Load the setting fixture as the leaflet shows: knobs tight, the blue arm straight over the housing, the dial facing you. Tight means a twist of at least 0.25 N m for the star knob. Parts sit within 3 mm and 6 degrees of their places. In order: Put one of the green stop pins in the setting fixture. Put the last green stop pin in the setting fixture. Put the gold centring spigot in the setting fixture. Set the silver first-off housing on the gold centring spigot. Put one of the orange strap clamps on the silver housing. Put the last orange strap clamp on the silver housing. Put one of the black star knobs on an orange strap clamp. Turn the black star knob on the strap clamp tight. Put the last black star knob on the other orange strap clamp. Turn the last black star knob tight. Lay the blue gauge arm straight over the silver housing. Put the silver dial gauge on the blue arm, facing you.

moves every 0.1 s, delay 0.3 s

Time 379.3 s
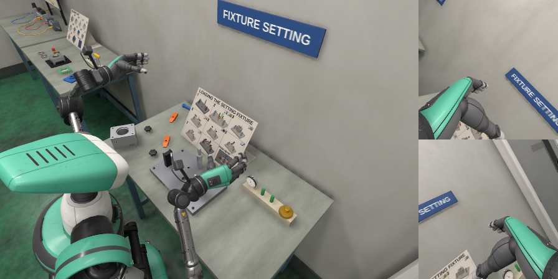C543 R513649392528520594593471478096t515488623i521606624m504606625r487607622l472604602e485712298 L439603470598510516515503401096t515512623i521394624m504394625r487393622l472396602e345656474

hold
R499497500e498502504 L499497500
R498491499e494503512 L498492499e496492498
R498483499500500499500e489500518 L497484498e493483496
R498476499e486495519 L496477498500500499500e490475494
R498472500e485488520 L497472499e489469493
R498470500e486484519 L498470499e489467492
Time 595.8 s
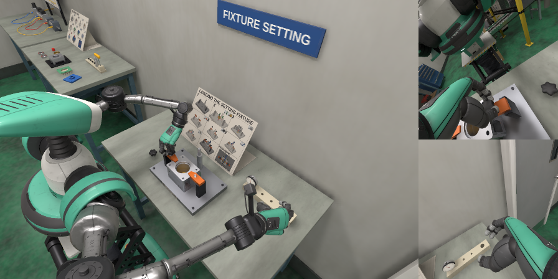C543 R548666357509565576599499488044t515517624i524576625m507577625r490540566l479539559e447619282 L452701450499600500571501570016t526467622i523439624m507432624r490457556l478458551e394652483

L507499495
L502500499500500500500
hold
L503500498t491477491i498516495m500517495
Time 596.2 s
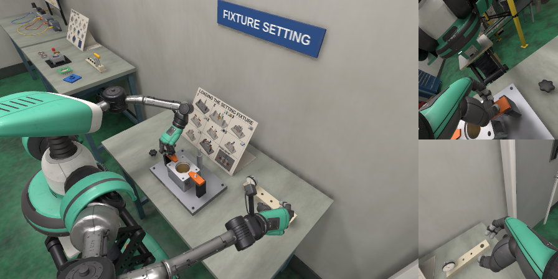C543 R548667356509565576599499488044t515517624i524576625m507577625r490540566l479539559e447619282 L453701450498600500574501567015t528465622i523439625m506432624r490457556l478458551e395651482

hold
hold
Lt493484493i498510496m499514494r500500501l500500501
Lt491499500i500497500m499503498r500501502
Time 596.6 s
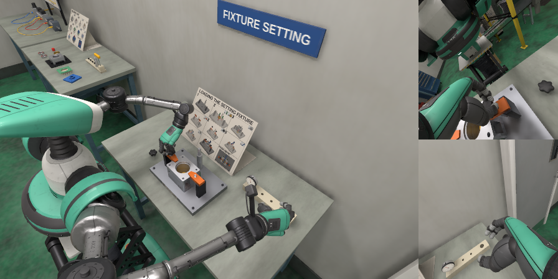C543 R548667356509565576599499488044t515517624i524576625m507577625r490540566l479539559e447619282 L452701450497600499574503567009t528462621i523441624m506433625r490457556l478458551e395652482

Lt489517503i500487501m500491500r500501505l501502505
Lt491523503i501481501m500488500r500502505l501502507
Lt489526502i500481500m501488500l501502506
Lt488517499i500490500m500494500r500500502l500501504
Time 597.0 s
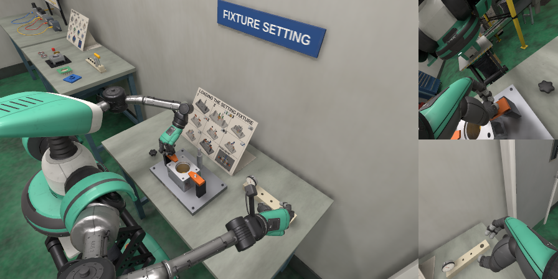C543 R548667356509565576599499488044t515517624i524576625m507577625r490540566l479539559e447619282 L452701450498600499574502567011t528463622i524441624m506433625r490458557l478459552e395652482

Lt494504499m500499500r500500502l500500502
Lt498498500r500500502
Lt501496501r500500502
Lr500500502
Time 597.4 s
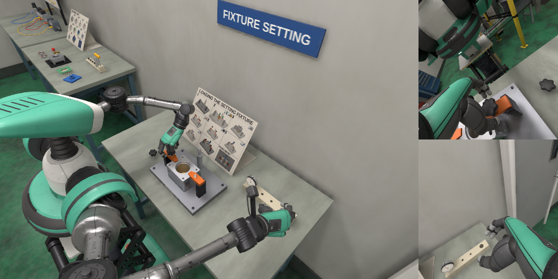C543 R549667356509565576599500488044t515517624i524576625m507577625r490540566l479539559e447619282 L453701449498600499574502567054t515489624i524421625m506420625r490459563l478461559e395652482

hold
Lr500501501
hold
L500500500500496500500
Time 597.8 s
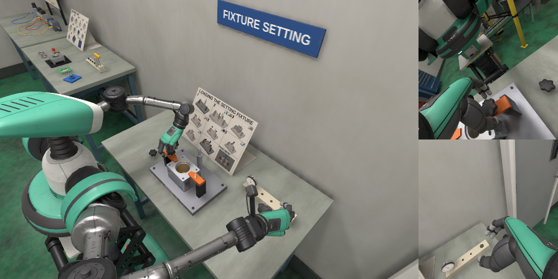C543 R549667356509565576599500488044t515517624i524576625m507577625r490540566l479539559e447619282 L453701450498600500574502567050t514486624i524421625m506421625r490459565l478461560e395652482

L504499498501476499500
L507499496501455498500e474501518
L506498498500442499500e459500525
L502498500499439499500e452498526
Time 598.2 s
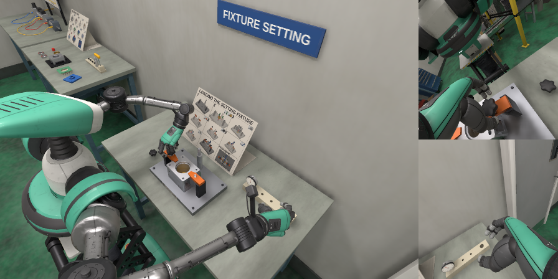C543 R549667356509565576599500488044t515517624i524576625m507577625r490540566l478539559e447619282 L454701449499600500566501575049t515486625i524421625m506421625r490460566l478461560e393652483

L499499501499438499500
L499499500500439499500e447491519
L499499500499440499500
L500498499499442499500e461474507
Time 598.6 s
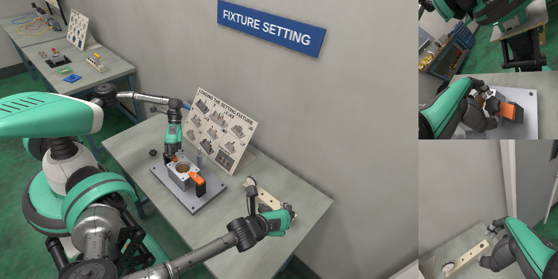C543 R549667356509565576599500488044t515517624i524576625m507577625r490540566l479539559e448620282 L455701449499600501501499600049t515486625i524421625m506421625r490460566l478461560e382652490

L500499499499447499500
L500499499500452498500
L500499499500459498500t500497500i500503500m500503500e490475497
L500498500499475499500t500495500i500505500m500504500
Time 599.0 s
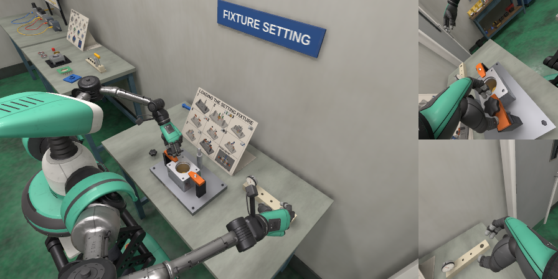C543 R549667356509565576599500488044t515517624i524576625m507577625r490540566l479539559e447619282 L455701449498600501428498570049t515486625i524421625m506421625r490460566l478461560e364646496

L500499500i500505500m500504500
L500500501500498500500t500499500i500505500m500504500
L500500500t500501499i500505500m500504500
Li500505500m500504500
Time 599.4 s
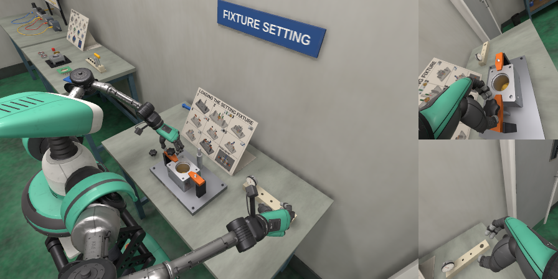C543 R549667356509565576599500488044t515517624i524576625m507577625r490540566l479539559e447619282 L455701448499600500405500530043t515483625i524424625m506424625r490460566l478461560e359637495

Li500505500m500504500
Li500505500m500504500
Li500505500m500504500
Li500505500m500504500
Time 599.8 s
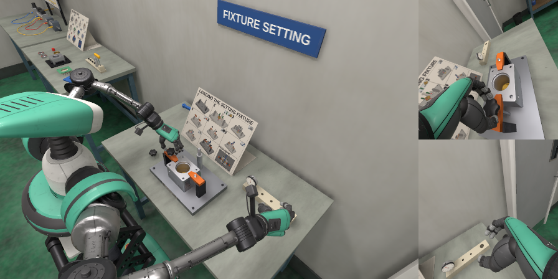C543 R549667356509565576599500488044t515517624i524576625m507577625r490540566l479539559e447619282 L455701448500600500404500529038t515484624i524432625m506430625r490460566l478461560e359636495

L500500500t500500501i499500500m500504501
Lt500498501i500501500m500499500
Lt501487499i499506498m500504498r500500499l501500499
Lt502478496i499511497m500508496r500500497l501500497
Lt502476494i498512496m500511496
Lt502475494i498514496m499512496r500500497l501500497
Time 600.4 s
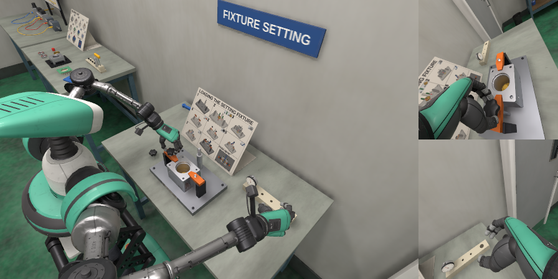C543 R549667356509565576599500488044t515517624i524576625m507577625r490540566l479539559e447619282 L455701448500600500404500530034t515484624i524435626m506434626r490460566l478461560e359636495

Lt502475494m499513496r500500497
Li498514496l501500498
Lr500500497l500500498
hold
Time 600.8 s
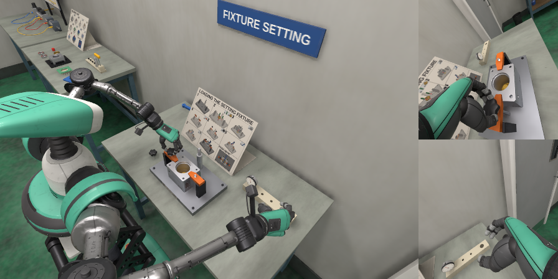C543 R549667356509565576599500488044t515517624i524576625m507577625r490540566l479539559e447619282 L455701448500600500404500530030t515481624i524436625m506435625r490460562l479461556e359636495

Lt502474493m500511495r500499497l500500498
hold
L499501501
Lr500499499l500499499
hold
Lt502471492i497516495m500513495r499499499l500499499
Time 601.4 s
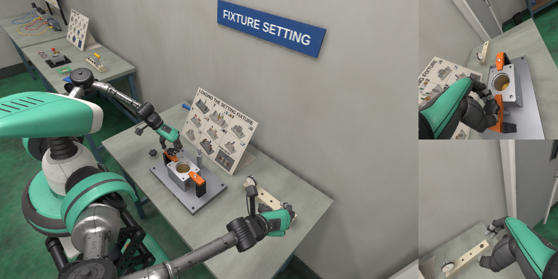C543 R549667356509565576599500488044t515517624i524576625m507577625r490540566l479539559e447619282 L455701448500600500404500530030t515481624i524437626m506435625r490459558l479461553e359636495

Lt503468491i497517494m500515494r499499499l500499499
Lt503467489i497518493l500499499
Lr500498499
hold
L499501500500511500500
L499501501501527501500
L499501501500539501500
L499501500500543501500t497468490i496520493
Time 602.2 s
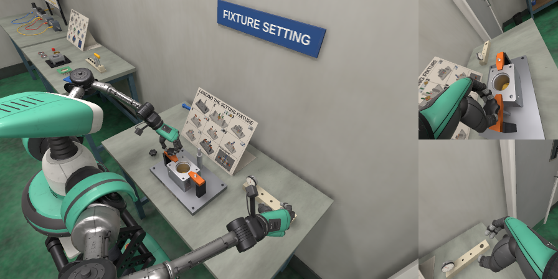C543 R549667356509565576599500488044t515517624i524576625m507577625r490540566l479539559e447619282 L455701448500600500405500530029t515480624i525437626m507435625r490457556l478459551e358637496

L499501499500544500500
L498501499500545500500t489468490i497521492e528517496
L498501500499539500500t486469490m499511495
L497501500500528501500t483469490i498522492
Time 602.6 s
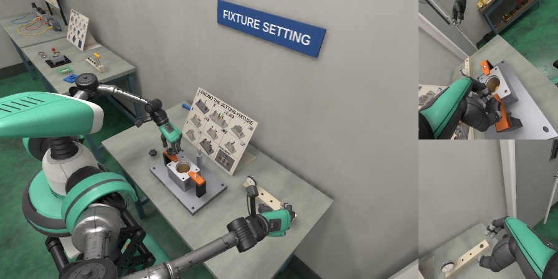C543 R549667356509565576599500488044t515517624i524576625m507577625r490540566l479539559e447619282 L456701449499600501431499572028t526479624i523435626m506438625r490457556l478459551e361643496

L500499501500495500500t481470490m500510495
Lt479470490
L500499501500492499500t479470489
hold
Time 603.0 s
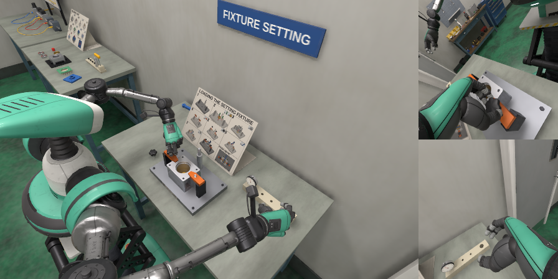C543 R549667356509565576599500488044t515517624i524576625m507577625r490540566l479539559e447619282 L456701448500600500467500594025t529477624i523434626m504439624r490457556l478459551e370648495

Lt481470489m501513494
Lt488476493i498516495m501510496
Lt494492499i500506499m500503499
Lt500501500i500499500m500499500
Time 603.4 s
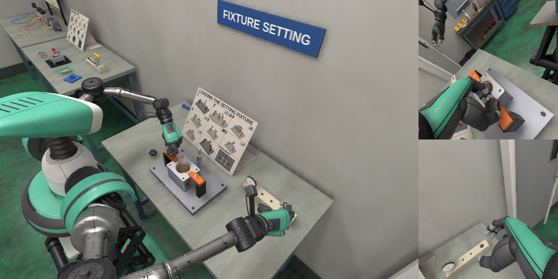C543 R548667356509565576599500488044t515517624i524576625m507577625r490540566l479539559e447619282 L455701448500600500454500589027t525478624i523435626m505437625r490457556l478459551e367648495

Li500499500m500498500
L501500501t499501500i499498500m500498500
Lt499502500i499498500m500498500
Lt497504500i499494499m500493500r500501501l500501501
Lt493509500i500487498m501487500r500501502
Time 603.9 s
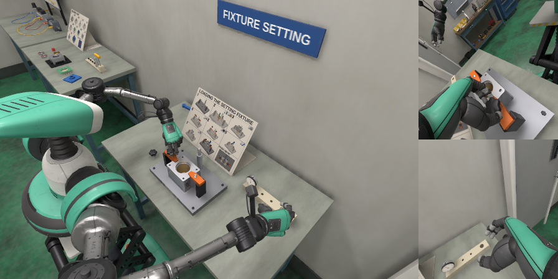C543 R549667356509565576599500488044t515517624i524576625m507577625r490540566l479539559e447619282 L456701449500600500455500589032t526481624i524432626m505436625r490457556l478459551e368648495

Lt492506500i501490499r500502506l501502505
Lt494501500i501496500m501493500r500501504l501501504
Lt496498500r500501506
Lr500501505l500500502
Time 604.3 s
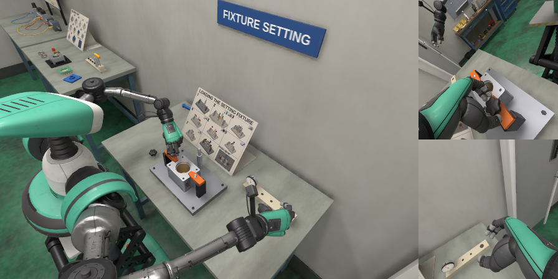C543 R549667356509565576599500488044t515517624i524576625m507577625r490540566l479539559e447619282 L456701449500600500456500590048t521487624i523422625m505425625r490458557l478460552e368648495

Lt499498500r500502503
Lt499499500r500500502l500500502
Lr500500501
Ll501500502
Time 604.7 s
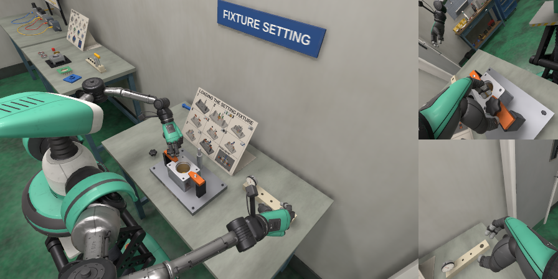C543 R549667356509565576599500488044t515517624i524576625m507577625r490540566l479539559e447619282 L456701449500600500456500590049t516485624i524421625m506421625r490460565l478461557e368648495

hold
hold
L500499499l500500501
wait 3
L500490500
L500479501e500489499
L498466502e497483499
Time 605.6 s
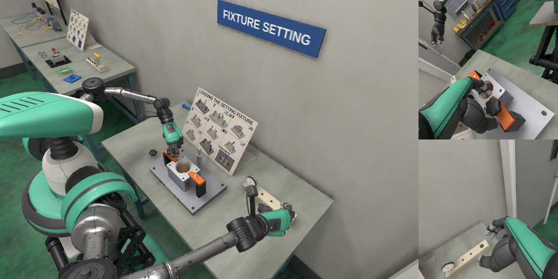C543 R549667356509565576599500488044t515517624i524576625m507577625r490540566l479539559e447619282 L456701448500600500456500590049t515485624i524421625m506421625r490460566l479461560e368648495

L493463505500499500500
L483472513500493500500
L474488522500487500500t500503500i500497500m501497500
L471506526500483500500
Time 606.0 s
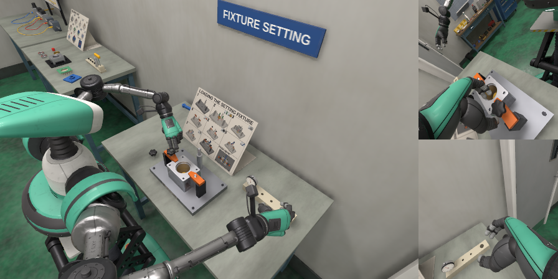C543 R549667356509565576599500488044t515517624i524576625m507577625r490540566l478539559e447619282 L455691449500600500456500590049t515485624i524421625m506421625r490460566l479461560e367644495

L473517525500481500500e456505503
L476524521499481501500m500499500e458506501
L478525519499481501500e463506498
Re500498500 L480526518500481500500
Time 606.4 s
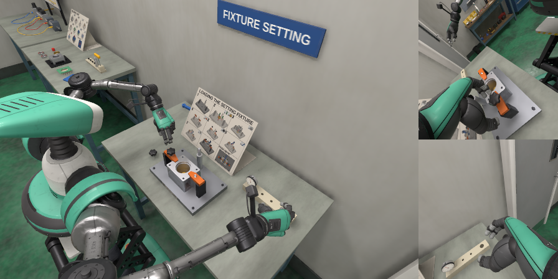C543 R549667356509565576599500488044t515517624i524576625m507577625r490540566l479539559e448619282 L446688457500600501440500580054t515488624i524419625m507419625r490460566l479461560e355643497

L480525518501481500500
L478530517500481501500
L479525519500481500500
L478528519500481500500
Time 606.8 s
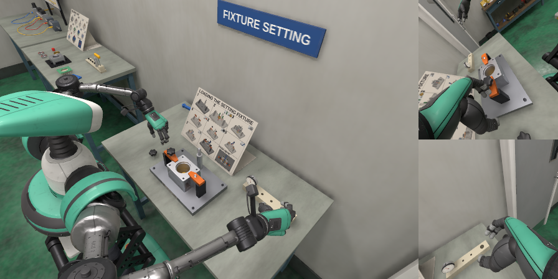C543 R549667356509565576599499488044t515517624i524576625m507577625r490540566l479539559e447618282 L437698465500600500421500561055t515488624i524418625m507418625r490460566l479461560e339645497

L478529519500482500500
L481527516500486500500
L486522513500491500500
L492513507500496500500
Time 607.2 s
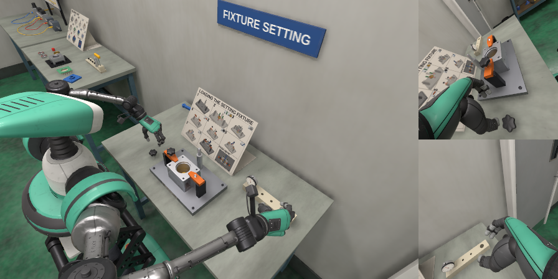C543 R549667356509565576599500488044t515517624i524576625m507577625r490540566l479539559e447619282 L429710473500600500408500538055t515488624i524418625m507418625r490460566l479461560e326650494

L497505503
hold
hold
hold
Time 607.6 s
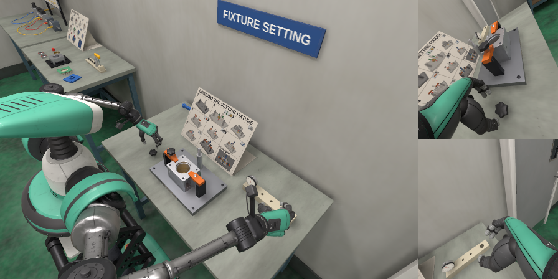C543 R549667356509565576599500488044t515517624i524576625m507577625r490540566l479539559e447619282 L424717477500600499404500527055t515488624i524418625m507418625r490460566l479461560e319653491

L500508500
L500517499500499500500e505499502
L500524499
L501524500
L500523499
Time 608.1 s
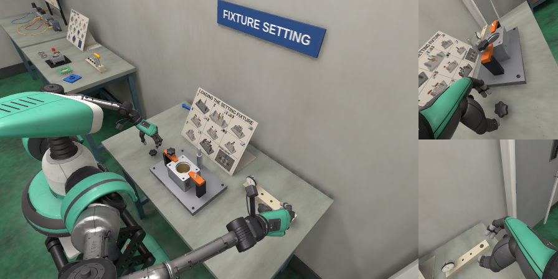C543 R549667356509565576599500488044t515517624i524576625m507577625r490540566l479539559e447619282 L424721477499600499404500527055t515488624i524418625m507418625r490460566l479461560e320653491

L500519500501500500500
L499513500
L499508500
L500504500
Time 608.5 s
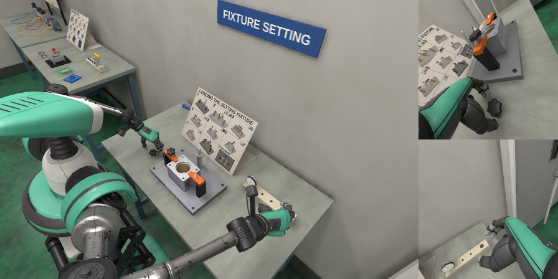C543 R549667356509565576599500488044t515517624i524576625m507577625r490540566l479539559e447619282 L424729477499600499404500527055t515488624i524418625m507418625r490460566l479461560e321654492

L500502500
L500501500
hold
Lt500497500i500503500m500503500
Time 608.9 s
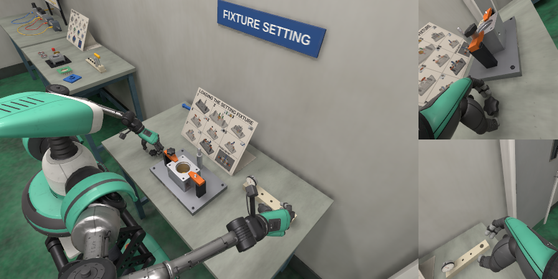C543 R549667356509565576599500488044t515517624i524576625m507577625r490540566l479539559e447619282 L424732477500600500404499527055t515488624i524418625m507418625r490460566l479461560e323655493

Lt500495500i500505500m500505500
Lt500495500i500505500
Lt500496500i500505500m500505500
Lt500496500i500505500m500505500
Lt500496500i500505500m500505500
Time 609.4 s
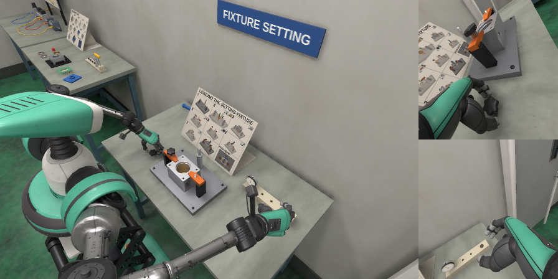C543 R549667356509565576599500488044t515517624i524576625m507577625r490540566l479539559e447619282 L424732477500600500404499527050t515486624i524421625m506421625r490460566l479461560e322655493

Lt500496500i500505500m500505500
Lt500496500i500505500m500505500
Lt500496500i500505500m500505500
Lt500499500i500501500m499500500
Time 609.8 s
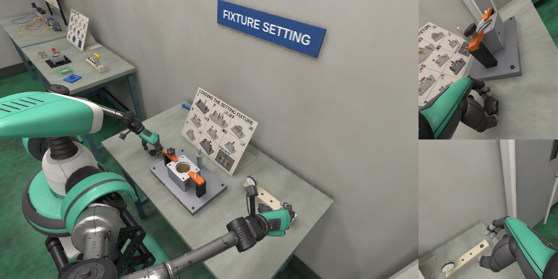C543 R549667356509565576599500488044t515517624i524576625m507577625r490540566l479539559e447619282 L424732477500600500404499527037t515480624i524428625m506428625r490460566l479461560e322655493

Lt500493499i499503499m500502499r500500499l500500499
Lt501486497i499506498m500505498r500500497l501500497
Lt501482496i499509498m500507498
Lr500500497l501499497
Lt501483496i499510498m500509497r500500497
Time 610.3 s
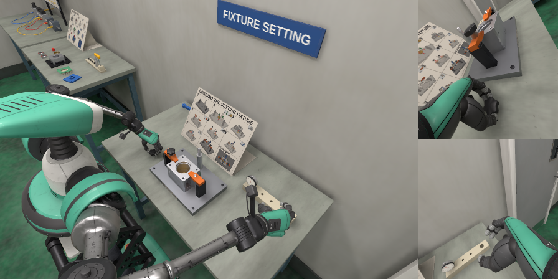C543 R549667356509565576599500488044t515517624i524576625m507577625r490540566l479539559e447619282 L424732477500600500404499527033t515479624i524431626m506431625r490460565l478461559e322655493

Lt502483496r500500497l500500498
Lr500500497l500500498
hold
L500494500r500499497l500499498
